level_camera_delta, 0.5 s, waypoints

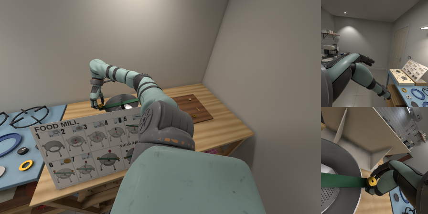R -328 457 480, 0 100 0, -23 0 -97, 26, tips 12 18 104, 18 57 105, 4 56 105. L -419 41 -263, -60 55 58, 78 27 56, 81, tips 13 10 103, 18 -89 104, 3 -89 105. Base. Head -80 43. Camera 627, 2 69 72, 100 -3 0

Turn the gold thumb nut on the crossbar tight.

R499500499500525500482t501506500i499496500m500495500 L500500499 B500500500
